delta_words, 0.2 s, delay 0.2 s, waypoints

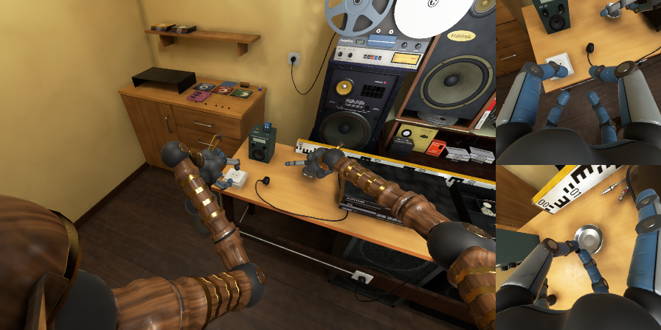R 319 716 819, 4 71 71, -4 71 -71, 6, tips 0 -13 178, 127 0 171, 0 13 179, -127 0 171. L -83 617 668, 48 71 52, 86 -50 -11, 62, tips 0 41 179, 40 0 178, 0 -40 179, -41 0 179. Camera 813, 0 66 75, 100 0 0

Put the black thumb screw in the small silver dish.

R right 3 down 19 away 14 close 6t500503498i501500499m500495497r499500499 L right 1 open 1t500501500i500500500m501499500r500500500
